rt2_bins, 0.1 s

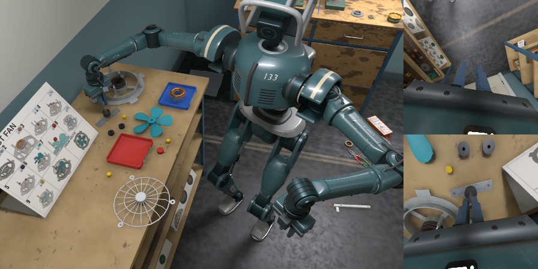R 428 -564 88, 0 0 -100, 100 9 0, 7. L 429 366 149, 0 0 -100, 20 98 0, 20. Base. Camera 903 475 1065, -48 -45 -75, -67 74 -2

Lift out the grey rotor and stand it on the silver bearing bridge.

0 128 128 128 128 128 128 213 128 128 128 128 128 128 209 128 128 128
